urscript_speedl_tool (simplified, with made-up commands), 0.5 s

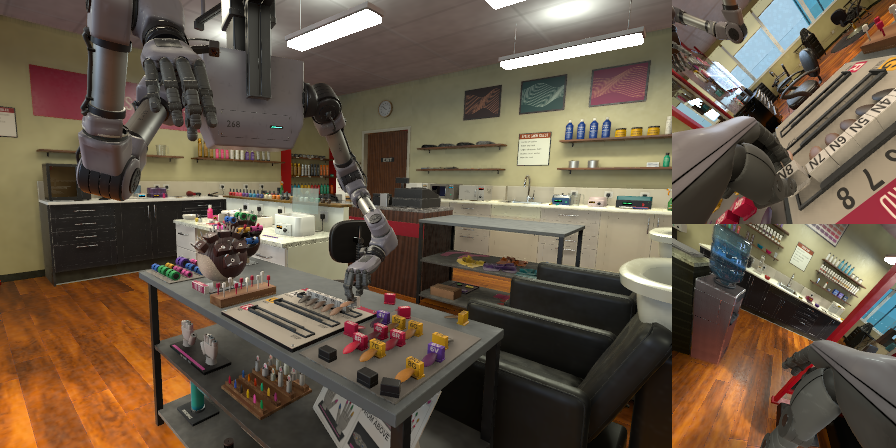R -204 -73 541, 14 99 0, 47 -7 -88, 96, tips 15 -12 123, 26 105 124, 5 106 125, -16 106 122, -40 102 103. L 62 362 1078, -10 96 -24, 70 24 67, 11, tips 15 -35 124, 22 -61 125, 5 -61 125, -12 -42 56, -28 -40 51. Base. Camera 431, 0 13 99, 100 -1 0

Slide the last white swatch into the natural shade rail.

right: speedl(in_tool([0.000, 0.000, 0.000, 0.00, 0.00, 0.00]), a=5)
right: rq_move(0)
right: set_thumb([0.000, 0.000, 0.000])
right: set_index([0.000, 0.000, 0.000])
right: set_middle([0.000, 0.000, 0.000])
right: set_ring([0.000, 0.000, 0.000])
right: set_little([0.000, 0.000, 0.000])
left: speedl(in_tool([0.003, 0.004, 0.011, 0.01, -0.01, 0.01]), a=5)
left: rq_move(255)
left: set_thumb([0.000, 0.000, 0.000])
left: set_index([0.000, 0.000, 0.000])
left: set_middle([0.000, 0.000, 0.000])
left: set_ring([0.000, 0.000, 0.000])
left: set_little([0.000, 0.000, 0.000])
set_base([0.000, 0.000, 0.000])
